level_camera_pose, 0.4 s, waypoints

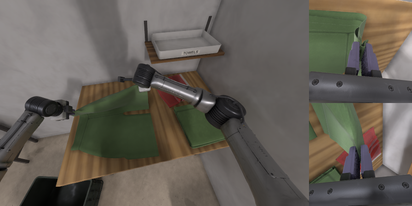R -61 414 442, -12 79 60, -15 -61 78, 7. L -476 531 337, -8 91 41, -17 -42 89, 9. Base. Camera 665, 0 80 61, 100 0 0
R485603360488579560485439578007 L381633334492591541483458589009 B500500500

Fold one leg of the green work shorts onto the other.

R484603363488579560485439578007 L380633337492591541483458589005 B489500500
